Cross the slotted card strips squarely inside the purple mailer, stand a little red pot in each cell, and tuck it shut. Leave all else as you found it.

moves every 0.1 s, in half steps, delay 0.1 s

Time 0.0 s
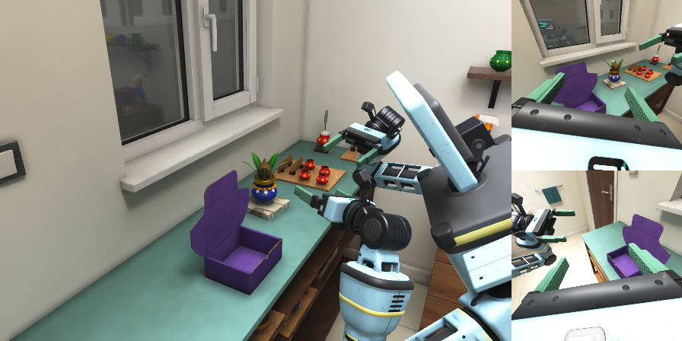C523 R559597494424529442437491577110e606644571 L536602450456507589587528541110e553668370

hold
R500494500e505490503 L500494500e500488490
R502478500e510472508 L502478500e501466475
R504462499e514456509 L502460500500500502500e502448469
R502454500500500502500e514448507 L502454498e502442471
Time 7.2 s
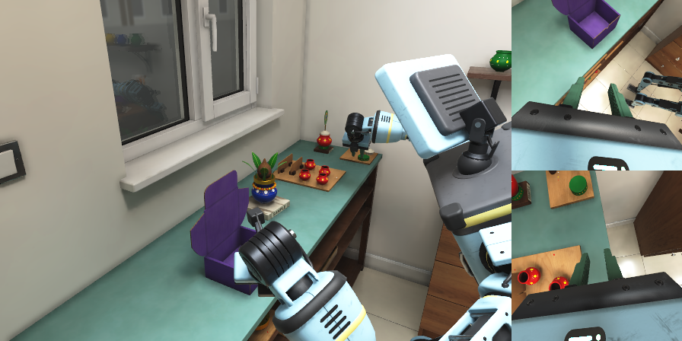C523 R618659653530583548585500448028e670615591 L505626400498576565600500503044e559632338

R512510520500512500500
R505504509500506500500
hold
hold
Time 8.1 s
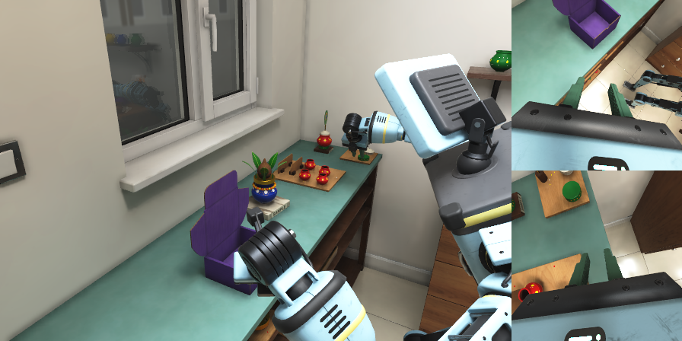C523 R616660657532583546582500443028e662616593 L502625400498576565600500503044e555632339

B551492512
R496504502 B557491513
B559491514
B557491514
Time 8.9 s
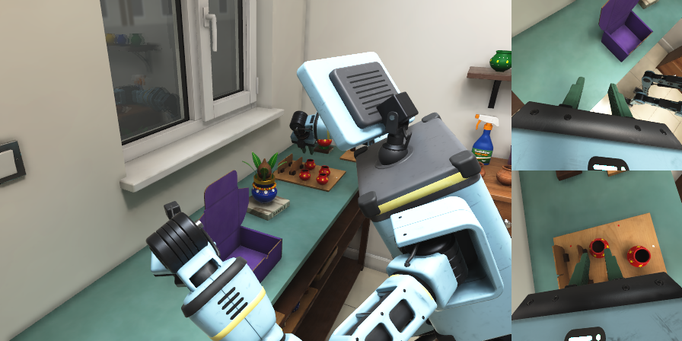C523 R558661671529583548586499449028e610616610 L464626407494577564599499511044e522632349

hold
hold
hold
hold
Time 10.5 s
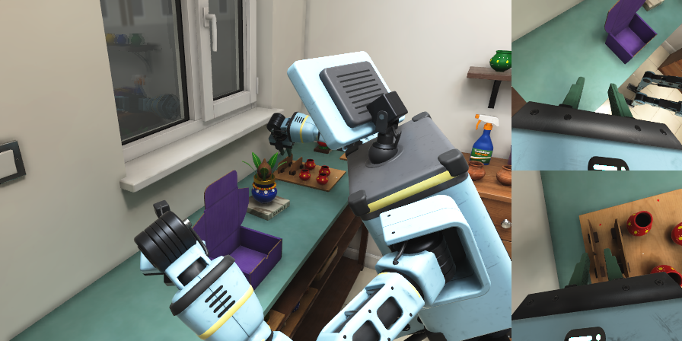C523 R537667677526585546587500450028e585623608 L462626407493577564599500511044e521632350

R496502502
hold
R500500500
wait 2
R501506501
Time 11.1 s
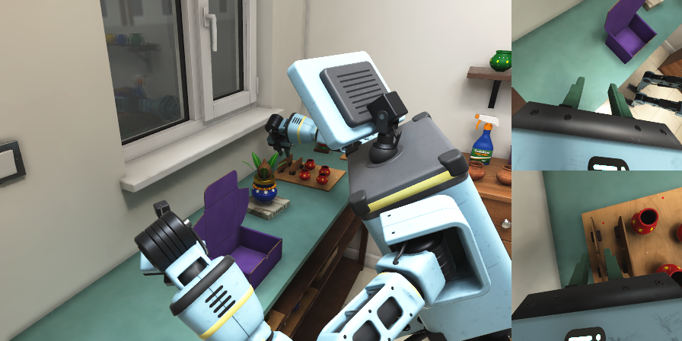C523 R536668677526585546587500451028e584623607 L462626407493577564599500511044e521632350

R503514506
R506524508
R506532508
R506532508
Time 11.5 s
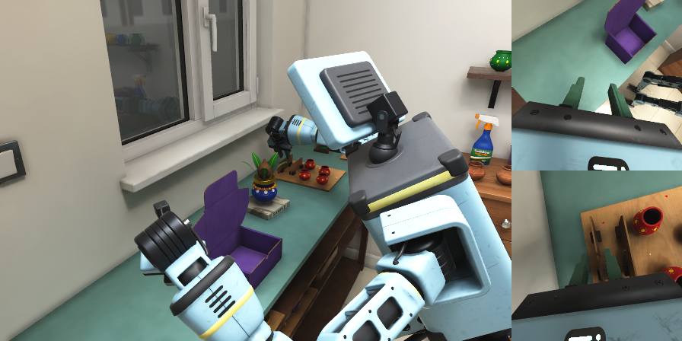C523 R537673679526585546587500451028e584624607 L462626407493577564599500511044e521632350

R504528507499500501500
R503520506
R500512503
R500506500
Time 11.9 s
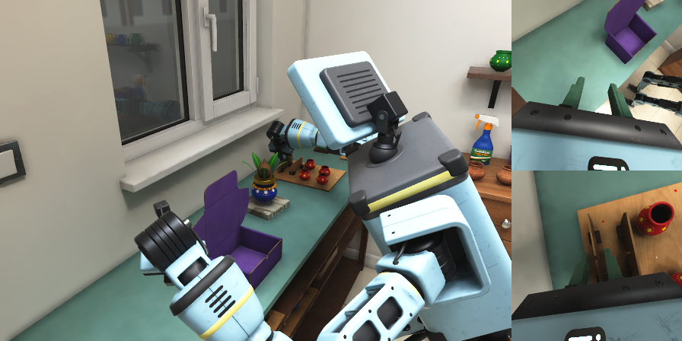C523 R537677680526585546587500451028e583626607 L462626407493577564599500511044e521632350

hold
hold
R500500500500500500472
hold
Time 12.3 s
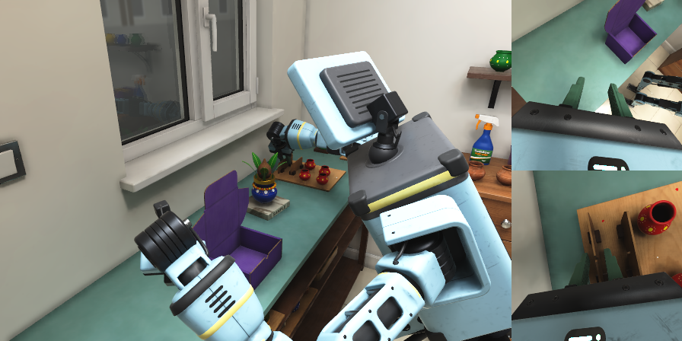C523 R537678680526585546587500451026e584626607 L462626407493577564599500511044e521632350

hold
hold
hold
hold
R500496500
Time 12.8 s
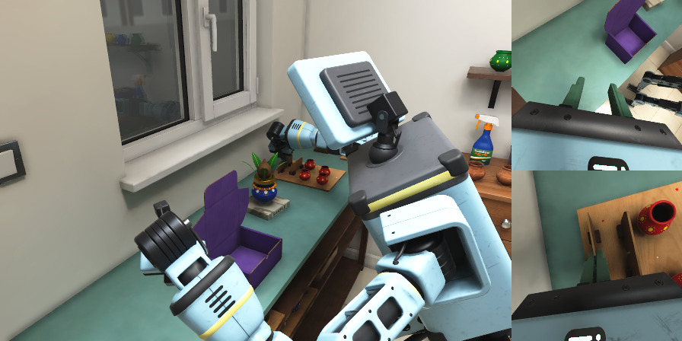C523 R537678680526585546587500451002e584626607 L462626407493577564599500511044e521632350

R500490500
R500480500
R500474500
R503466500
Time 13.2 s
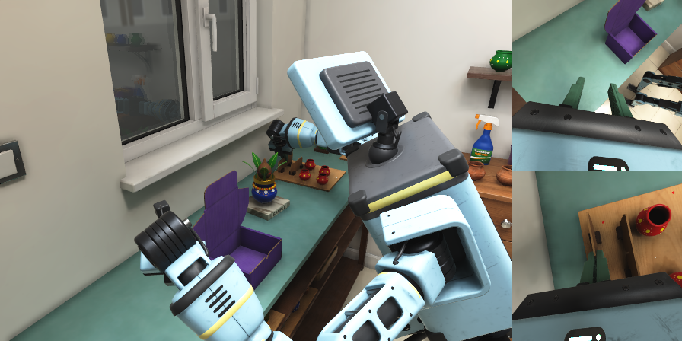C523 R537674680526585546587500451002e584625607 L462626407493577564599500511044e521632350

R506456497
R507444487500496500500
R506436479501492499500
R501428467501486499500
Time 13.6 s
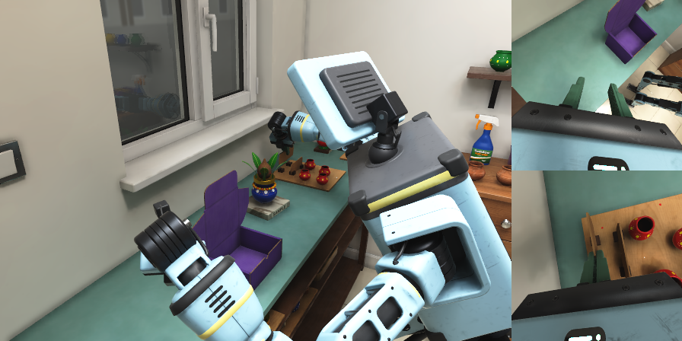C523 R539662677524585547589500453002e589621609 L462626407493577564599500511044e521632350

R495422456499482499500
R487420444500478497500
R481424435501476499500
R477430428503474500500
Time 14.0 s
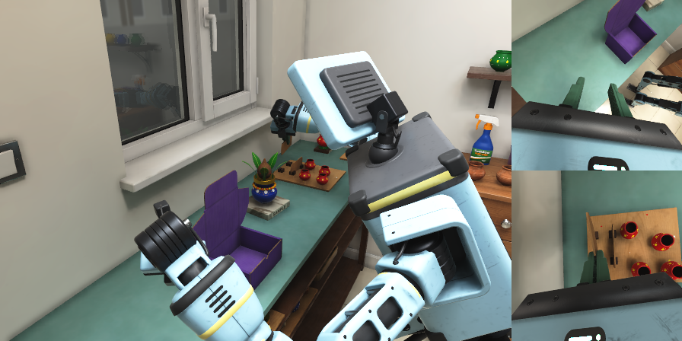C523 R536645665517584551595500468002e597617610 L462626407493577564599500511044e521632350

R471436423503474500500
R467442419501474499500
R465446418501474499500e489484500
R468454417501474499500
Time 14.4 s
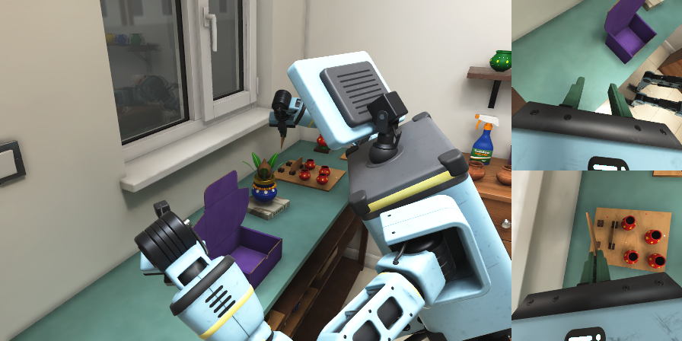C523 R530632648507583556599500488002e597614610 L462626407493577564599500511044e521632350

R469458419503476500500
R469460416503474500500e489474497 Le500500500
R469460410501472499500e493456496 Le499500501
R473460406501472501500e491456495
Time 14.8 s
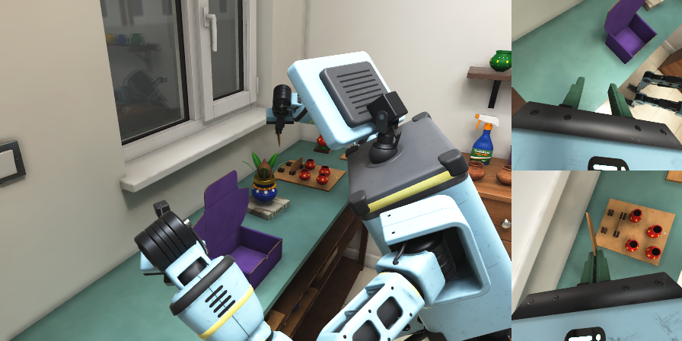C523 R523623629496581558600499508002e595608610 L462626407493577564599500511044e521632350

R473466403501470501500e487460493
R476470400500468500500e484466493
R479472400500468500500e480470492
R483478399501468501500e480474492
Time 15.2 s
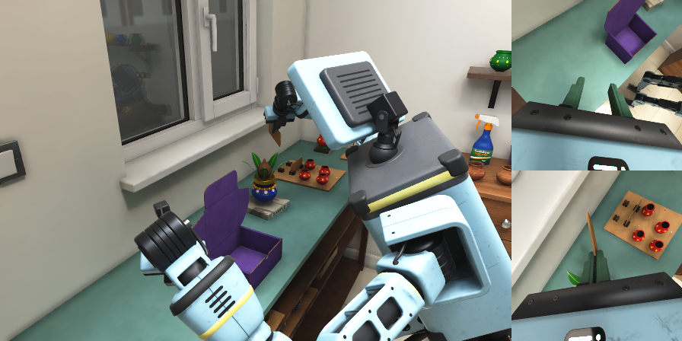C523 R518615608482580556595500531002e592601608 L462626407493577564599500511044e521632350

R486482396501468501500e471478489
R489486396501468501500e469482490
R490490394500466500500e469476487
R493496394500466500500
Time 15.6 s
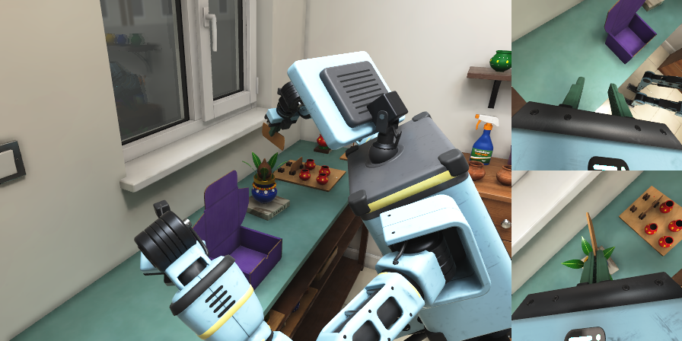C523 R516612584468579551584500554002e586596606 L462626407493577564599500511044e521632350

R496498394500468500500
R497502393500468500500
R500508392500468500500
R501512394500470500500e453478474
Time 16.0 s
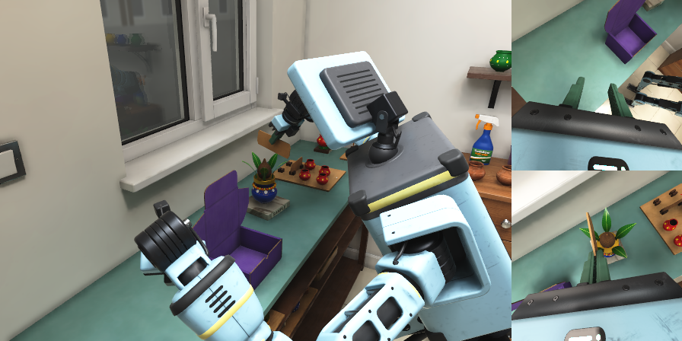C523 R515613561456579543569499572002e576592602 L462626407493577564599500511044e521632350

R501516394500470500500e450476469
R501520394499472501500e444478461
R501522394499474501500e444474458
R500528395500478500500e443464449
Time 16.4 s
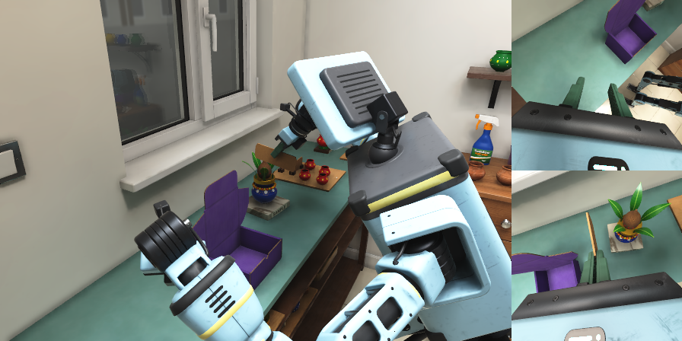C523 R516617538447579532552500585002e564586593 L462626407493577564599500511044e521632350

R497534398500480500500e440468441
R492540401500484500500e432484435
R487546406499488499500e429496427
R479552411500492500500
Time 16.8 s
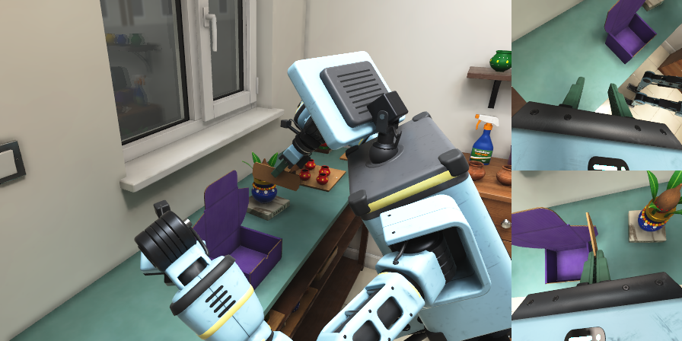C523 R514626516444579526542499591002e549581578 L462626407493577564599500511044e521632350

R471556420500492503500
R464560427500488506500
R459560436502484507500
R458554449502476507500
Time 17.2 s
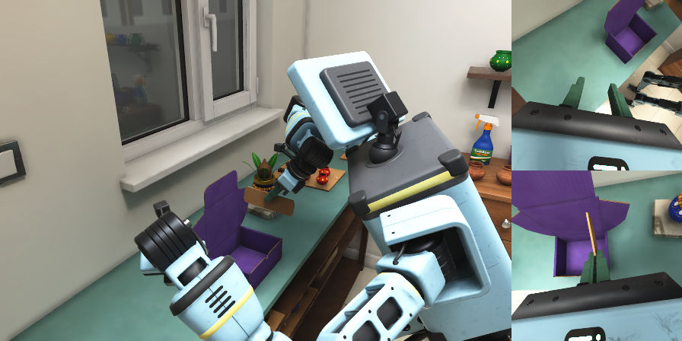C523 R507638500440577522534499594002e536587564 L462626407493577564599500511044e521632350

R461546463502470507500e487526493
R467536474502466504500
R475528479500464500500e504532528
R481520485499464499500e510534537
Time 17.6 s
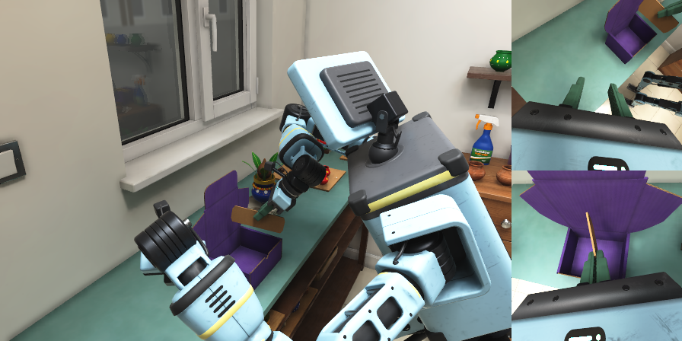C523 R500647493434575507510499599002e535593565 L462626407493577564599500511044e521632350

R483518489500464497500
R486514489500464497500
R490512490500464497500
R493512490501464496500
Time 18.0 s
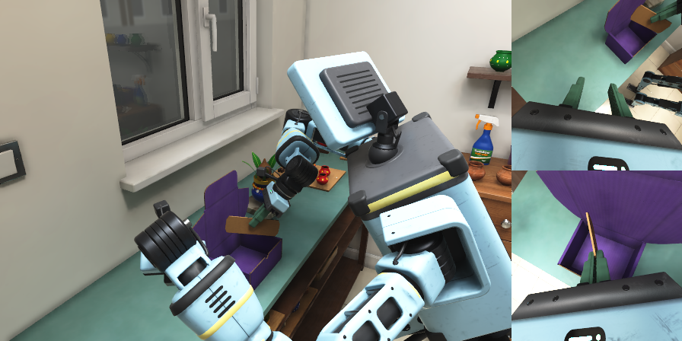C523 R497650490436576489483499598002e538598572 L462626407493577564599500511044e521632350

R494512492501464496500
R493510493501464496500e518504525
R493508493503464494500
R496506493503464494500
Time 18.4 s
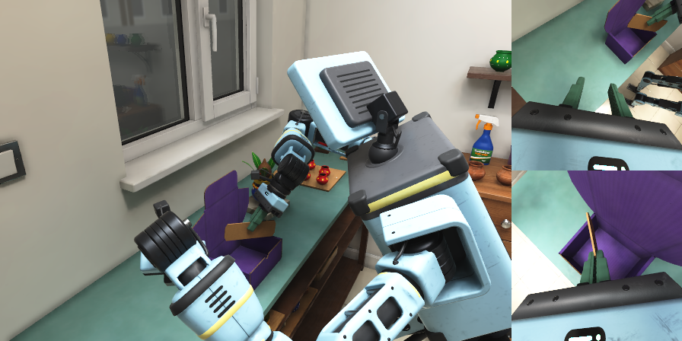C523 R495653488444579474457499590002e541599577 L462625407493577564599500511044e521632350

R498508493503466494500
R498508493503466494500
R498508496504464496500
R498506496504464496500e506498505
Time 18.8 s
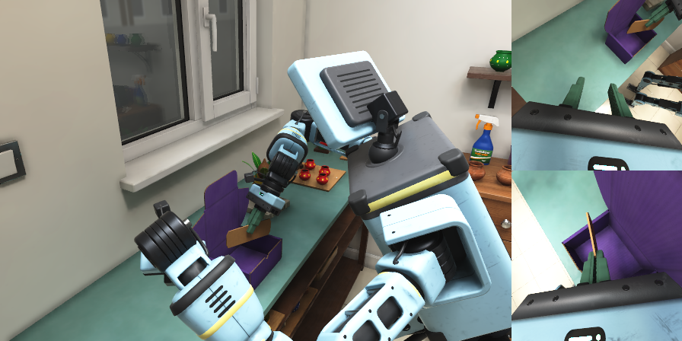C523 R495654487456582463434499575002e543601580 L462626407493577564599500511044e521632350

R498506496504464496500
R500504494504466496500
R500504497503470497500
R500502497503478497500
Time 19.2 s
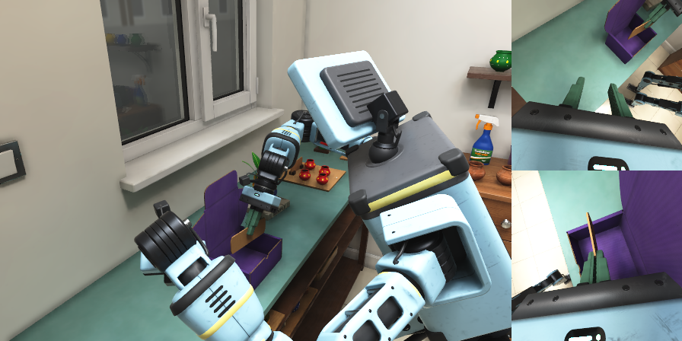C523 R495655486469584455418500557002e543602581 L462626407493577564599500511044e521632350

R501502499503486500500
R501502499503492500500
hold
hold
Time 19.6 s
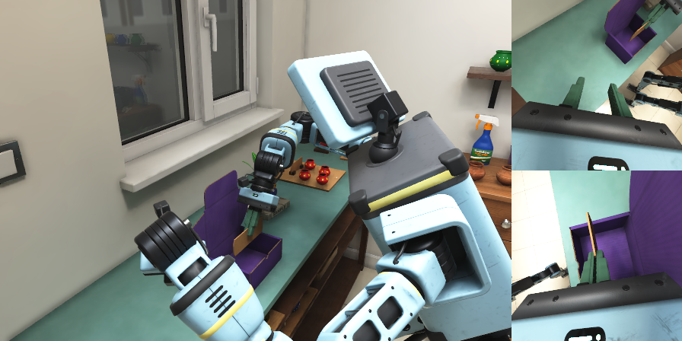C523 R495656486473585454414500551002e543602580 L462626407493577564599500511044e521632350

R496508504500498500500
R492518509
R489534512500496500500
R488546513500496500500e499522501
